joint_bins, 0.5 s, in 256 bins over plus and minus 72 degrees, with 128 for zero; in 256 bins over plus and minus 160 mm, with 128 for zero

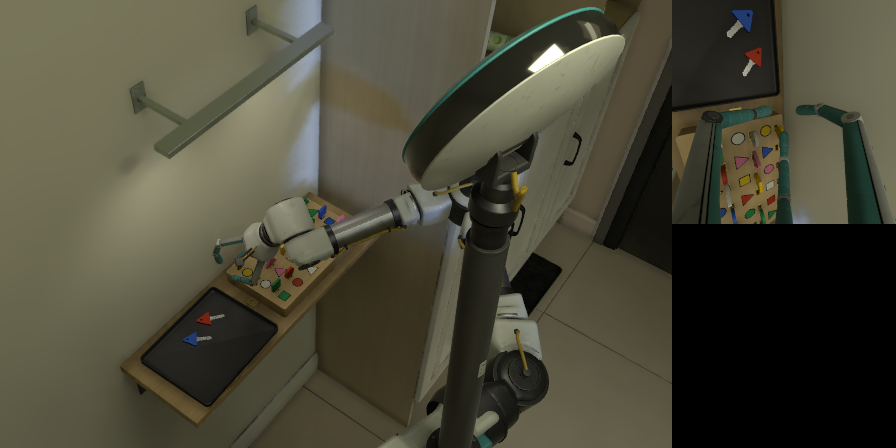R joints 113 35 -104 112 74 -63 99, 695 -17 103, 50 21 -84, 85 -31 43, 43, tips 0 -28 200, 24 14 199, -24 14 200. Torso joints 297. Base. Camera -318 537 1514, 51 -43 -74, -62 -78 3

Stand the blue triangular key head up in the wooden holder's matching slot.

125 97 132 100 157 114 86 63 128 128 128 128 128 128 128 128 128 128 128 128 128
